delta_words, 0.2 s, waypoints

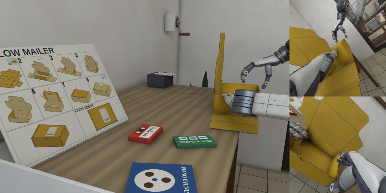R 480 207 1102, -25 96 9, -90 -26 34, 72, tips 15 4 124, 21 90 125, 4 91 125, -12 91 121, -28 92 108. L 340 297 882, 10 84 54, -19 54 -82, 29, tips 55 -104 74, 25 -143 98, 4 -153 102, -18 -145 98, -39 -122 86. Base. Camera 1079, 0 24 97, 100 0 0

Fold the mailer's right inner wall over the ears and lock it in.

R left 8 down 4 away 2 tipaway 0 close 1t500501500i500501500m500500500r501500500l501499500 L right 1 down 11 near 1 tipnear 2 tipright 1 close 2t500500500i503501500m500500500r500504504l500510509 B500500500
